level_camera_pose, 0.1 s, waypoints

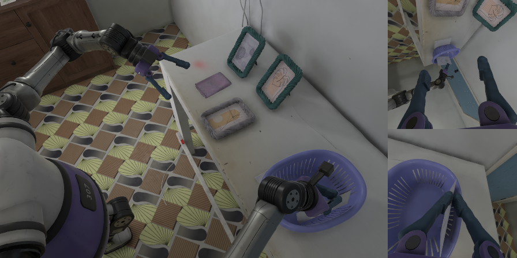R 281 707 254, 76 62 17, 28 -9 -96, 1. L -117 581 593, 77 57 -29, 51 -27 82, 100. Camera 865, -9 81 57, 99 11 0
R570677313576562517528491404001 L471645398577557471551473582100

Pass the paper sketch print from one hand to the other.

R570677313576562517528491404000 L472644393581553474558438553100
